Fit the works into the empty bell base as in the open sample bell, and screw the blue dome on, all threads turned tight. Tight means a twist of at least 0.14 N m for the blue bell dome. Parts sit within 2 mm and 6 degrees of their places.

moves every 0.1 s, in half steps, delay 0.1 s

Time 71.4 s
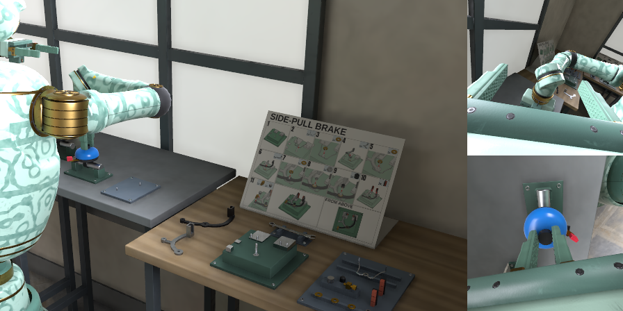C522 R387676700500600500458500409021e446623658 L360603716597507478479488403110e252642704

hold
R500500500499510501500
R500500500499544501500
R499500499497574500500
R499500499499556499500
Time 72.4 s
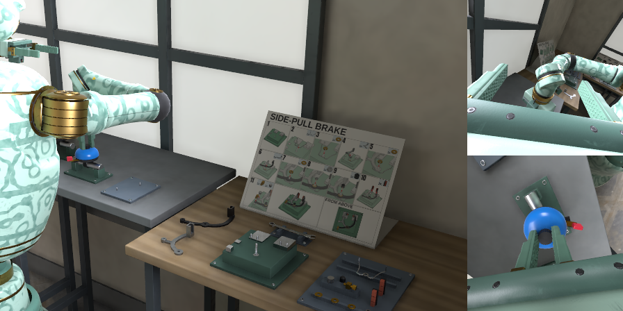C522 R387676700500600500427500432021e445626657 L360603716597507478479488403110e252642704

hold
hold
R499490499
R499472499
R502452490
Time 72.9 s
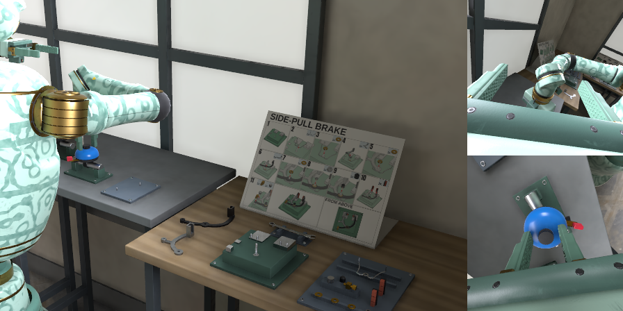C522 R387675700500600500426500433040e445626657 L360603716597507478479488403110e252642704

R502434476
R505428461
R506434448
R506450448
R505468458
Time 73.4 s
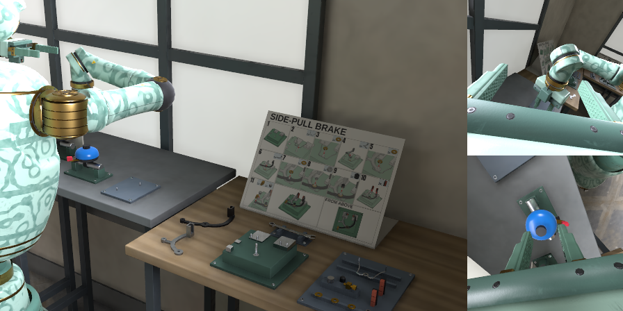C522 R388659693500600501426500433040e449616656 L360603716597507478479488403110e252642704

R503482473
hold
hold
hold
R500500497
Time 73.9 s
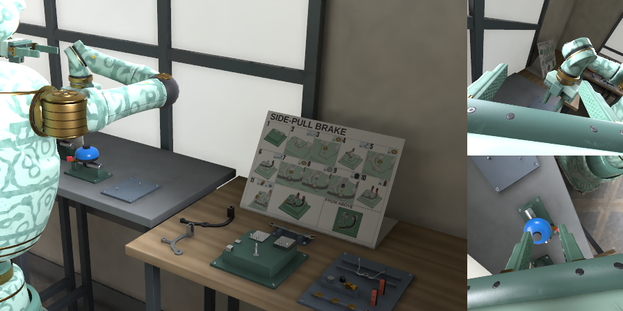C522 R388655687500600500426500433040e452614654 L360603716597507478479488403110e252642704

hold
hold
hold
hold
hold
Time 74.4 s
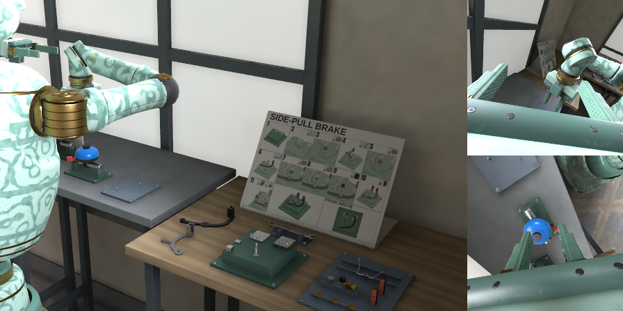C522 R388655687500600500426500433040e452614654 L360603716597507478479488403110e252642704

hold
hold
hold
hold
hold
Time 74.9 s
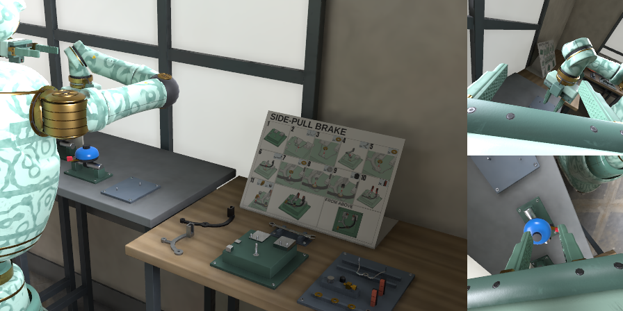C522 R388655687500600500426500433040e452614654 L360603716597507478479488403110e252642704

done
